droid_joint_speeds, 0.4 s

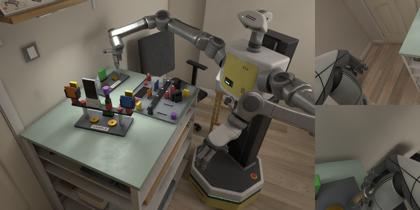R joints 94 86 -116 62 -97 80 -76, 549 -725 98, 1 1 -100, -33 -94 -1, 18, tips 16 33 134, 25 66 135, 7 67 134, -11 45 61. L joints 66 86 -48 127 72 -76 60, 604 339 233, 0 0 -100, -100 0 0, 104, tips 9 10 133, 25 -112 135, 6 -113 135, -11 -113 131. Torso joints 626. Base. Camera 1044 700 872, -40 -68 -61, -86 51 0

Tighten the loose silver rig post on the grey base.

[-0.27, -0.42, 0.08, -0.93, 0.48, 0.65, 0.60, 0.81, -0.004, -0.053, 0.014, 0.004, 0.025, 0.008, 0.001, 0.022, 0.008, 0.000, -0.003, 0.003, 0.00, 0.01, 0.00, 0.01, 0.00, 0.00, 0.00, 0.00, 0.000, 0.000, 0.000, 0.000, 0.000, 0.000, 0.000, 0.000, 0.000, 0.000, 0.000, 0.000, 0.000, 0.000, 0.000, 0.000]
